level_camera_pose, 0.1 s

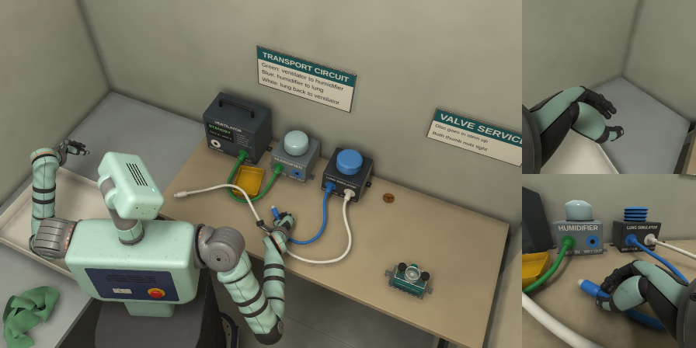R 24 1554 965, -34 70 63, 84 -7 54, 14, tips 13 27 105, 20 53 105, 6 55 106. L -666 1319 1118, 63 66 41, 65 -17 -74, 23, tips 13 -21 104, 20 -57 106, 5 -57 105. Base. Camera 1569, -2 80 60, 100 3 0
R506889491466570563584493554014t500500500i500500500m500500500 L334830530563566541565483426023t500500500i500500500m500500500 B500500500

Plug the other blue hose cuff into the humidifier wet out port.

R506889491466570562584493554000t500505500i500497500m500495500 Lt500501500
